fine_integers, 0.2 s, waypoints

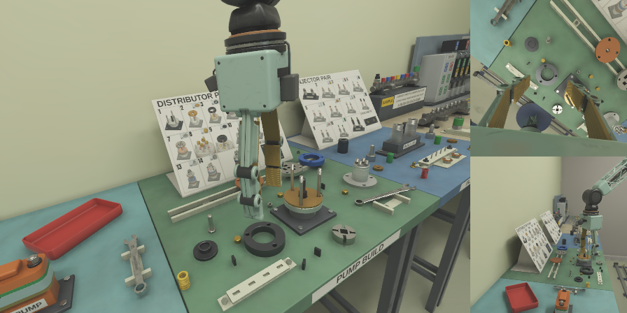R 715 -322 119, -1 -1 -100, -30 -95 2, 103. Base. Camera 695 54 344, 17 -91 -37, -99 -15 -9
71513,-32164,11870,30902,-4825,-139,10276,0,0,0

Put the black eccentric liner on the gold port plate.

71912,-31756,8251,31086,-4664,49,10272,5,6,2
